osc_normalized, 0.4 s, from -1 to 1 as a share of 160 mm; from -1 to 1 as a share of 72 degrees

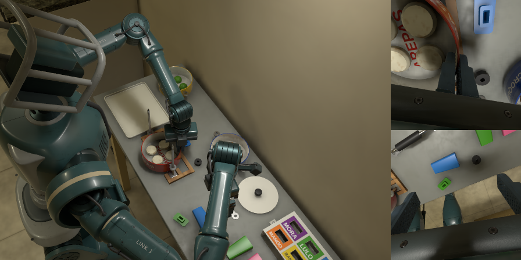R 380 -280 247, 1 0 -100, -12 -99 0, 110. L 405 32 54, 0 1 -100, 95 -30 0, 4. Base. Camera 63 -684 1214, 29 53 -80, 90 -44 4

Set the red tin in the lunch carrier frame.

[0.000, 0.000, 0.000, 0.000, 0.000, 0.000, -1.00, -0.005, -0.001, -0.014, -0.001, -0.004, 0.000, 1.00, 0.000, 0.000, 0.000]
